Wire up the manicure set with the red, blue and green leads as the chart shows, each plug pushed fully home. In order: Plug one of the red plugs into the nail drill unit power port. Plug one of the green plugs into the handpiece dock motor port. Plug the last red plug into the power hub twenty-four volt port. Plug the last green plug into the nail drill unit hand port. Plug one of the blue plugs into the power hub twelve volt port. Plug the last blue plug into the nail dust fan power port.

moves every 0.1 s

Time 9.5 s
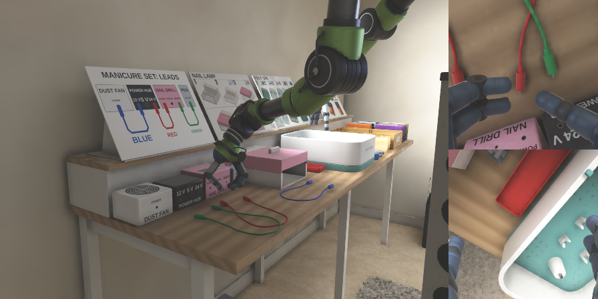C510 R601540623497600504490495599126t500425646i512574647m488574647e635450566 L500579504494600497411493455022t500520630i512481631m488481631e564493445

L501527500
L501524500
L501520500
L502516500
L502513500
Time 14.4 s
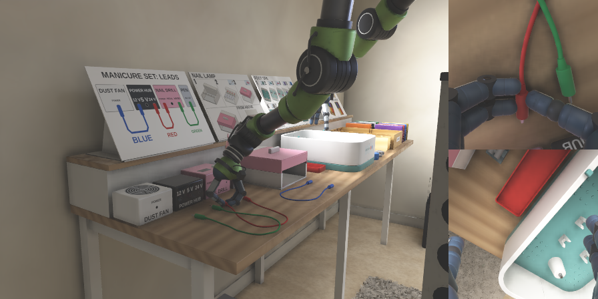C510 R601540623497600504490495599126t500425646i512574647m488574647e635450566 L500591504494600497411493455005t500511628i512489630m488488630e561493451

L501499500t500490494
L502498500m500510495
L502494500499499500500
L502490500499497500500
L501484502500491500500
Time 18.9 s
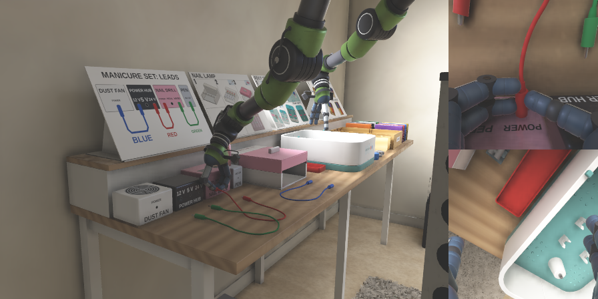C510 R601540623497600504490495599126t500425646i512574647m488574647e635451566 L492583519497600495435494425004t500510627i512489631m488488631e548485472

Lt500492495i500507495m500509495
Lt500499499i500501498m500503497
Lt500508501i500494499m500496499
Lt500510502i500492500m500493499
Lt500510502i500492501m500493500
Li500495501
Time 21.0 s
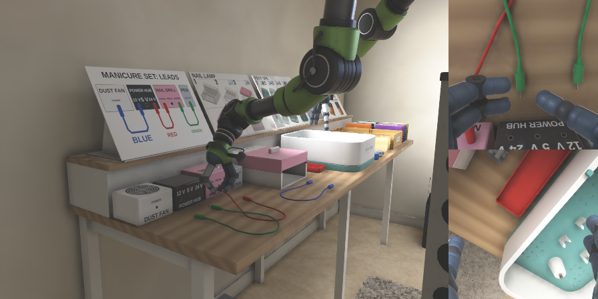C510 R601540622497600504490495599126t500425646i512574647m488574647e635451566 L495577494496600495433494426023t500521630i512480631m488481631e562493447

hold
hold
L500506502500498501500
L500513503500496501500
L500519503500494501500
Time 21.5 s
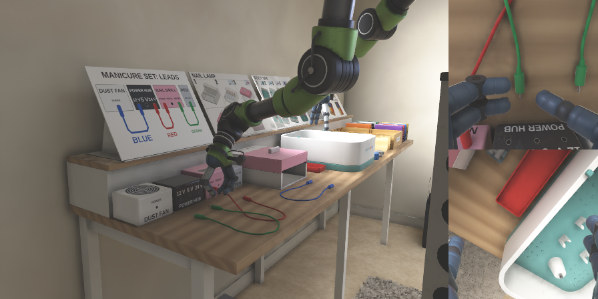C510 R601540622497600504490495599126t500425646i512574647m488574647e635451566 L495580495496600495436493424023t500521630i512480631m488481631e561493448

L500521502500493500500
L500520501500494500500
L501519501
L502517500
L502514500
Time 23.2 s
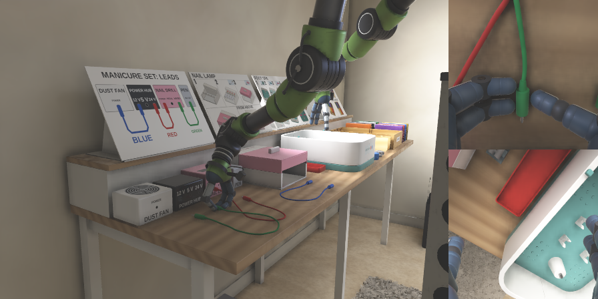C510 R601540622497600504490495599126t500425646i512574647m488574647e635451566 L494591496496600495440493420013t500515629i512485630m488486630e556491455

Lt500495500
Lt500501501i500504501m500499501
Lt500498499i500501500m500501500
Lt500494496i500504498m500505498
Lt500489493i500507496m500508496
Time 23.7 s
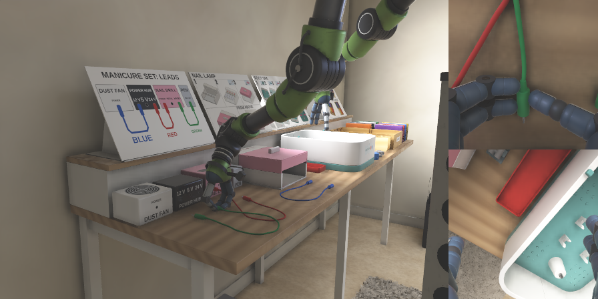C510 R601540622497600504490495599126t500425646i512574647m488574647e635451566 L494591495496600494440493420008t500513629i512489630m488488630e556491455

Lt500489493i500507496m500508496
L502501499t500489493i500507496m500508496
Lt500490494
L502500499
L502498499
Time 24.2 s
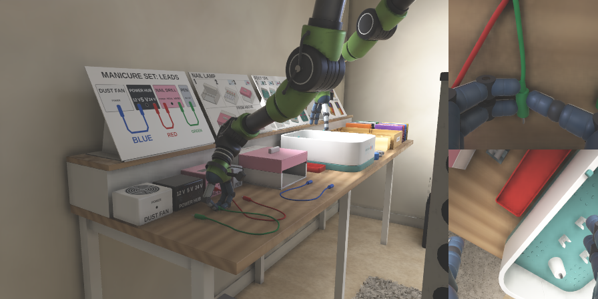C510 R601540622497600504490495599126t500425646i512574647m488574647e635451566 L494591495496600494440493420006t500511628i512489629m488489629e556492455

L502494499
L502489500
L502481500
L503474501
L505468506502501499500
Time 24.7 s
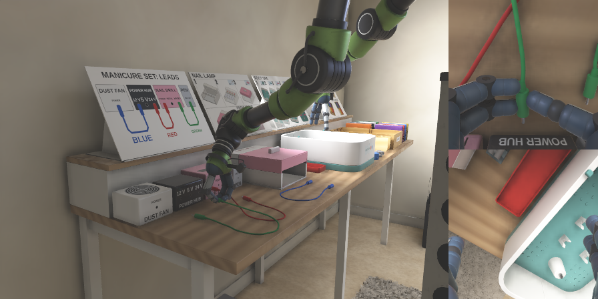C510 R601540622497600504490495599126t500425646i512574647m488574647e635451566 L495584496496600495440493420006t500511628i512489629m488489629e558492452

L510466513504501498500
L518469524506502496500
L526476535507502495500
L531483543509502494500
L533488547511503493500
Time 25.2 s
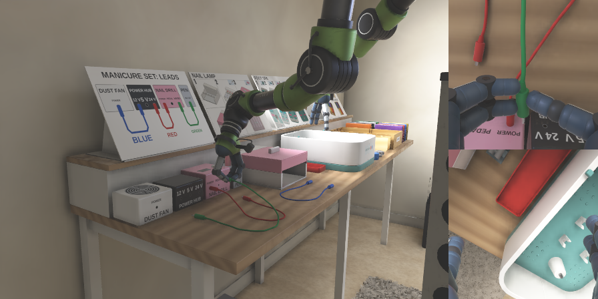C510 R601540622497600504490495599126t500425646i512574647m488574647e635451566 L504572509502600505438505422006t500511628i512489629m488489629e561493450

L534493548512503492500
L534496549512503491500
L534498549511503491500
L533500549511503492500
L531503548509503493500
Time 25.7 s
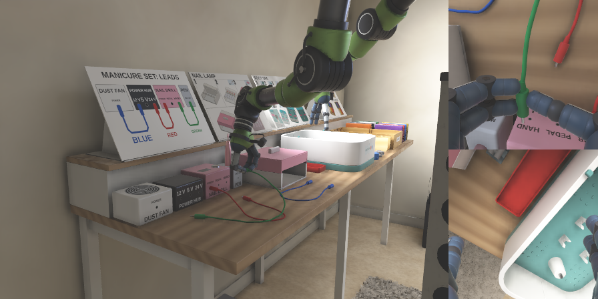C510 R601540622497600504490495599126t500425646i512574647m488574647e635451566 L519571531515597522436526427006t500511628i512489629m488489629e560492456

L528507546508502494500
L519516538505501496500
L508523528503500497500
L499526518
L494524512
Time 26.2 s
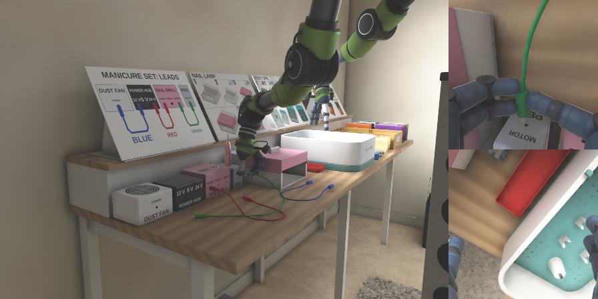C510 R601540623497600504490495599126t500425646i512574647m488574647e635451566 L524579546520594527437533430006t500511628i512489629m488489629e556488469

L492519507
L493513505
L496507503
hold
hold
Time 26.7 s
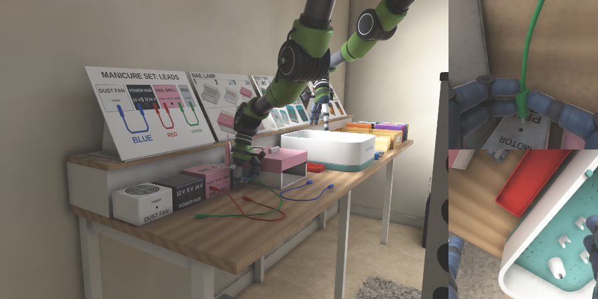C510 R601540623497600504490495599126t500425646i512574647m488574647e635451566 L521583548520594527437534430006t500511628i512489629m488489629e553486475

hold
hold
hold
L500501502501501500500
L499501504501502500500
L498500505
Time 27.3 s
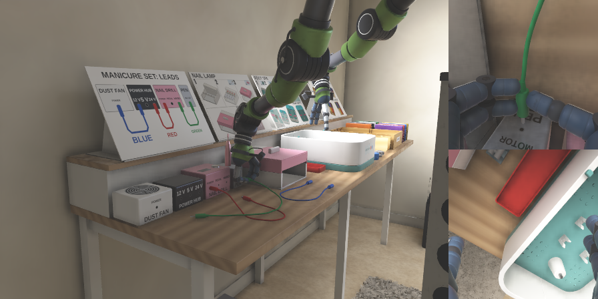C510 R601540623497600504490495599126t500425646i512574647m488574647e635451566 L521584548521594528436534431006t500511628i512489629m488489629e553485475

L498500504
L497500503
L497500503
L497499503
L497498503
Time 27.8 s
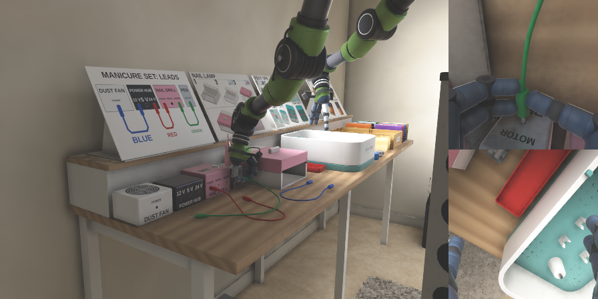C510 R601540623497600504490495599126t500425646i512574647m488574647e635451566 L519584550521594528436534431006t500511628i512489629m488489629e552484478

L497498503
L497499503
L496499503t500491495i500507497
L496498504t500490494
L495498505
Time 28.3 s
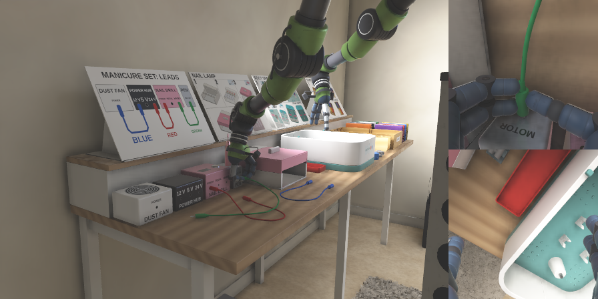C510 R601540622497600504490495599126t500425646i512574647m488574647e635451566 L517583551521594527436534431005t500511627i512488630m488488630e550483480

L495498505i500508496
L495497505
L494497506
L493497507
L492497508
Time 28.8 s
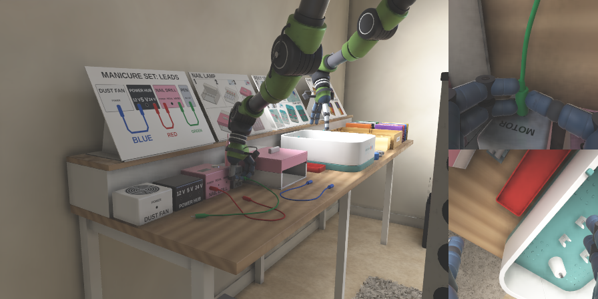C510 R601540622497600504490495599126t500425646i512574647m488574647e635451566 L517583551521594527436534431005t500511627i512488630m488488630e549482481

L492497508
L492498508
hold
L494499506
L499499503
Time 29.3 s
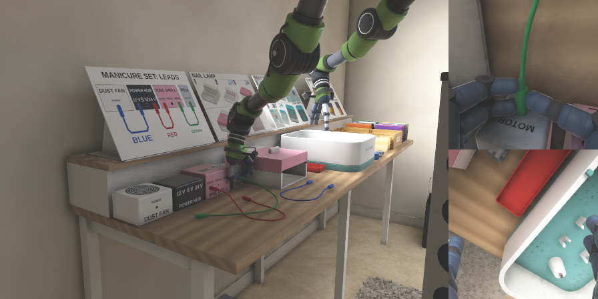C510 R601540622497600504490495599126t500425646i512574647m488574647e635450566 L516584552521594527436534431005t500510627i512488630m488488630e549481483

L501499501
L503500499
L504500499
hold
Lt500492496i500507496m500508496
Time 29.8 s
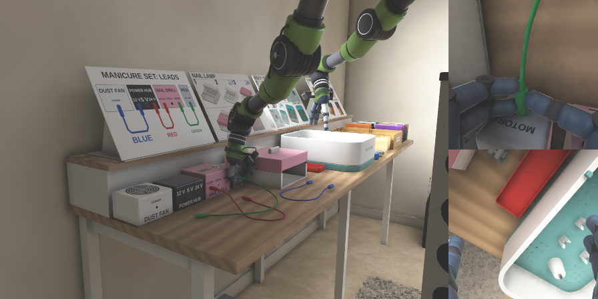C510 R600540623497600504490495599126t500425646i512574647m488574647e635451566 L516584552521594528436534431005t500510627i512488630m488488630e549482481

Lt500494497i500506497m500506497
hold
Lt500493496i500507497m500507497
Lt500492495i500507496
Lt500496498i500504498m500504498
Lt500504500i500497499m500497499
Lt500509501i500493500m500493500
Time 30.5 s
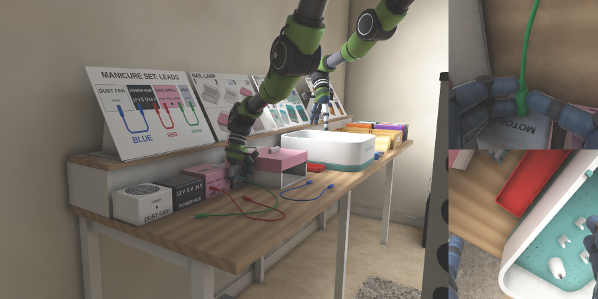C510 R601540623497600504490495599126t500425646i512574647m488574647e635451566 L516584552521594528436534431007t500512628i512488630m488488630e550482481

Lt500509502i500492501m500492501
L502500499t500507502i500494501
Lt500503501m500497501
Li500499500
L501499499
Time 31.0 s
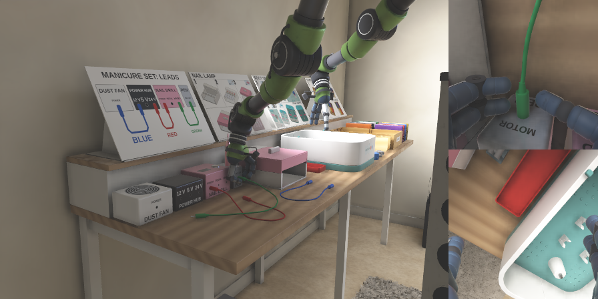C510 R601540623497600504490495599126t500425646i512574647m488574647e635451566 L516584552521594528436534431023t500521630i512480631m488480631e550482481

L500491496
L501482492499501501500
L506474484497503503500
L511472475495506505500
L512480465492510507500
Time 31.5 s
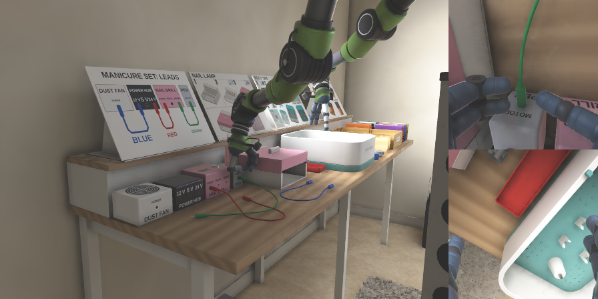C510 R601540623497600504490495599126t500425646i512574647m488574647e635451566 L518575545518596523431529433023t500521630i512480631m488480631e554487472

L508492459489512510500
L505502456488514512500
L502506456488514513500
L501508455488514513500
L500508456490513513500
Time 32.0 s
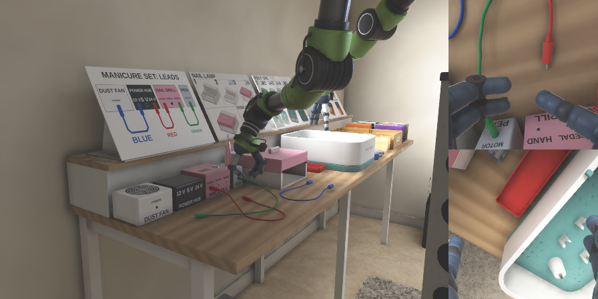C510 R601540623497600504490496599126t500425646i512574647m488574647e635451566 L518575525503600503416504446023t500521630i512480631m488480631e561491458

L500508460492511511500
L500507467495508508500
L501504480497504504500
L501502490
L501501498
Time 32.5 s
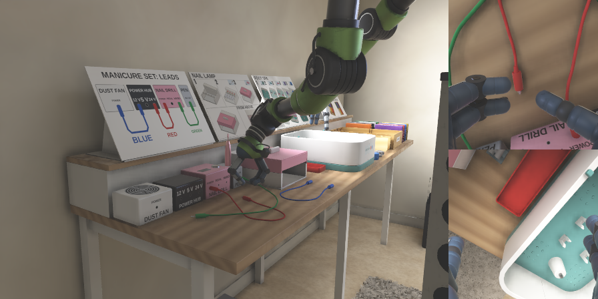C510 R601540622497600504490495599126t500425646i512574647m488574647e635451566 L518577514494600497411494454023t500521630i512480631m488480631e565493448

hold
hold
L503507502500497501500
L503513503500493501500
L503519504500490501500
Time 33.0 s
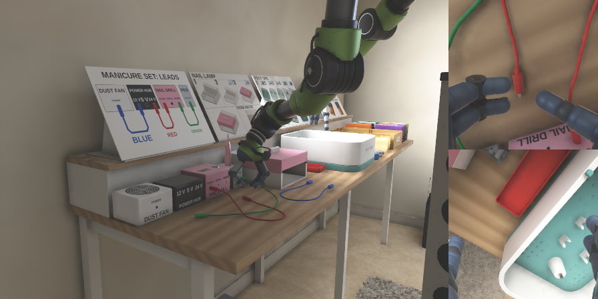C510 R601540622497600504490495599126t500425646i512574647m488574647e635451566 L518580515493600497414493450023t500521630i512480631m488480631e564493450

L502521504499489500500
L502522502499491500500
L502520501
L502517500
L502514500
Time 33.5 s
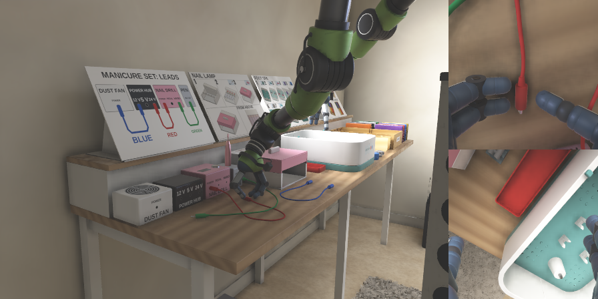C510 R601540623497600504490495599126t500425646i512574647m488574647e635451566 L518589516494600495419492442023t500521630i512480631m488480631e562492458

L502511500
L501509500
hold
hold
L501504499500500500500i500500501m500500501
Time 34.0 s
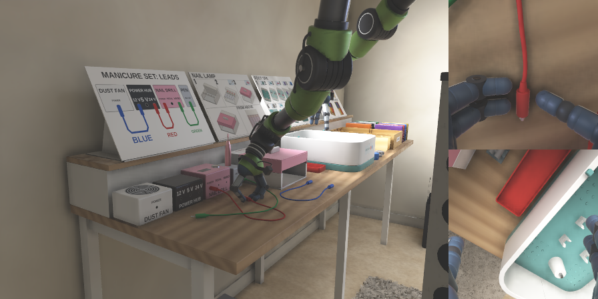C510 R601540622497600504490495599126t500425646i512574647m488574647e635451566 L518591516494600496419493442023t500521630i512481630m488481630e561491460

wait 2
L501503499t500496500i500503501m500503501
Lt500495500i500504501m500504501
Lt500495500i500504501m500504501
Lt500495500i500504501m500504501
Lt500495500i500504501m500504501
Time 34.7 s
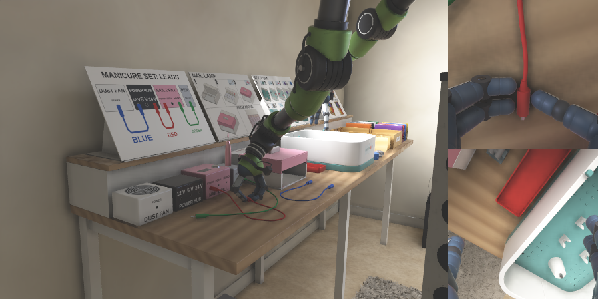C510 R601540622497600504490495599126t500425646i512574647m488574647e635451566 L518591516494600496419493442013t500516629i512485630m488486630e561491460

Li500504501m500504501
Lt500500501i500504500m500504500
Lt500498499i500501500m500501500
Lt500493496i500504498m500504498
Lt500489493i500507496m500507496
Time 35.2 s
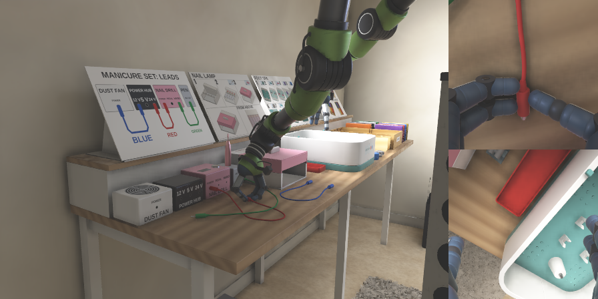C510 R601540622497600504490495599126t500425646i512574647m488574647e635451566 L518591516494600496419493442008t500513629i512488630m488488630e561491460

Lt500489493m500508496
Lt500489493i500508496
Lm500508496
L501501498
L501499498
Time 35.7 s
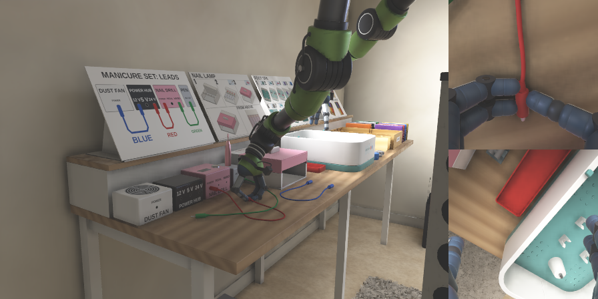C510 R601540622497600504490495599126t500425646i512574647m488574647e635451566 L518591516494600496419493442006t500511628i512489629m488488629e561491460

L502495498
L502490499
L502482500500499500500
L500475500501498499500
L494469496502497498500
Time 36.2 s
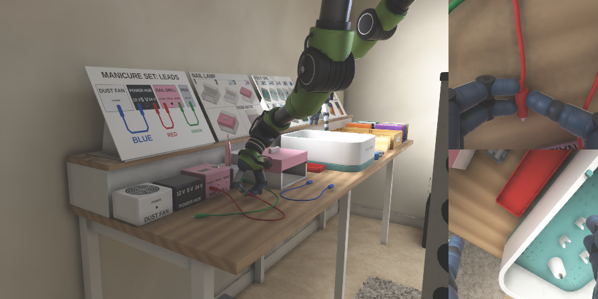C510 R601540622497600504490495599126t500425646i512574647m488574647e635451566 L518585516494600496419493441006t500511628i512489629m488488630e562492456

L486468490502495498500
L473473482503492497500
L463481476504490496500
L456489472504489495500
L454496473504490496500
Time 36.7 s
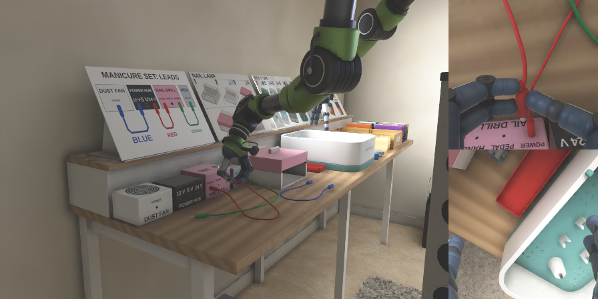C510 R601540622497600504490495599126t500425646i512574647m488574647e635451566 L505575508501600501427501432006t500511628i512489629m488488630e562493449

L459505480504492497500
L465513488503494498500
L475519498
L483520504
L489517507
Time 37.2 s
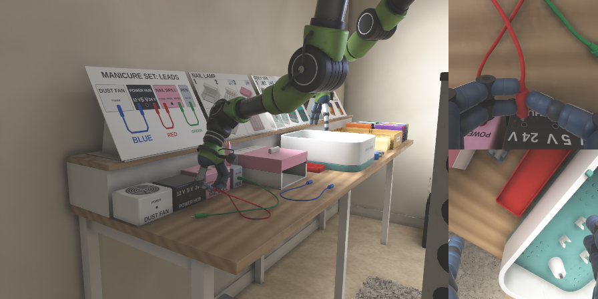C510 R601540622497600504490495599126t500425646i512574647m488574647e635451566 L490580503505600505433507426006t500511628i512489629m488488630e556492453

L493512506
L496507504
hold
hold
hold
